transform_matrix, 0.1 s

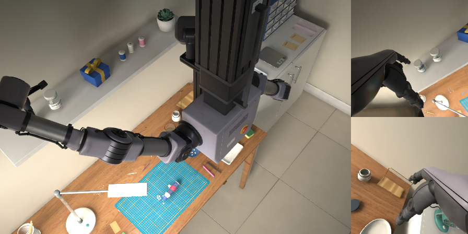R 372 -361 224, 0 0 -100, 100 0 0, 96, tips 15 -12 123, 26 105 124, 5 106 125, -11 40 66, -27 38 60. L 372 565 874, 0 0 -100, -100 0 0, 72, tips 15 12 123, 26 -105 125, 5 -44 75, -11 -40 66, -27 -38 60. Base. Camera -456 682 1719, 43 -40 -81, -73 -68 -5
right matrix: 0.000 1.000 0.001 0.372 1.000 0.000 0.001 -0.361 0.001 0.001 -1.000 0.224; gripper: 0.096; thumb: 0.015 -0.012 0.123; index: 0.026 0.105 0.124; middle: 0.005 0.106 0.125; ring: -0.011 0.040 0.066; little: -0.027 0.038 0.060
left matrix: 0.000 -1.000 0.001 0.372 -1.000 0.000 0.001 0.565 -0.001 -0.001 -1.000 0.874; gripper: 0.072; thumb: 0.015 0.012 0.123; index: 0.026 -0.105 0.125; middle: 0.005 -0.044 0.075; ring: -0.011 -0.040 0.066; little: -0.027 -0.038 0.060
base: 0.000 0.000 0.000

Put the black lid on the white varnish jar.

right matrix: 0.000 1.000 0.001 0.372 1.000 0.000 0.000 -0.362 0.000 0.001 -1.000 0.224
left matrix: 0.000 -1.000 0.000 0.372 -1.000 0.000 0.001 0.564 -0.001 0.000 -1.000 0.873; gripper: 0.071; index: 0.026 -0.104 0.124; middle: 0.005 -0.043 0.075; ring: -0.011 -0.040 0.067
base: -0.011 -0.015 -0.015
